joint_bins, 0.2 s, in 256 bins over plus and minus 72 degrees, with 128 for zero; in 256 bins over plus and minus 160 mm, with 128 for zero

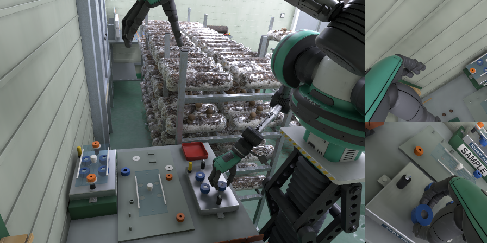R joints -30 32 -29 130 -14 -58 40, 259 -124 57, 1 1 -100, 99 13 1, 34, tips 17 21 125, 24 70 125, 6 70 126, -10 43 56, -22 42 51. L joints 121 5 -85 61 -98 91 -124, 532 -50 605, 0 0 -100, -100 0 0, 96, tips 15 12 123, 21 -106 124, 4 -106 125, -13 -107 122, -28 -104 102. Torso joints 447. Base. Camera 603 526 720, -22 -85 -48, -97 22 6

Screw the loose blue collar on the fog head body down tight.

145 155 118 125 168 147 96 101 128 126 128 128 130 128 128 129 128 128 128 128 128 128 128 128 129 128 129 128 128 128 255 128 128 128 128 128 128 128 128 128 128 128 128 128 128 128 128 128 128 128
